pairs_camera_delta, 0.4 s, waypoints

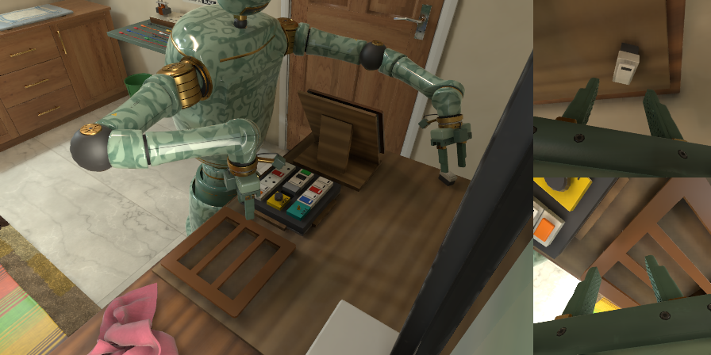R -53 72 900, 1 77 64, 34 60 -73, 57. L 564 -36 1075, 19 96 23, 92 -25 30, 57. Base. Camera 740, -1 -77 -64

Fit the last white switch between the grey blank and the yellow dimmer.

R: position x=+0 y=+0 z=+0 | L: position x=-1 y=+35 z=+27 grip=-13 | base forward=+0 left=+0 turn_left=+0.0
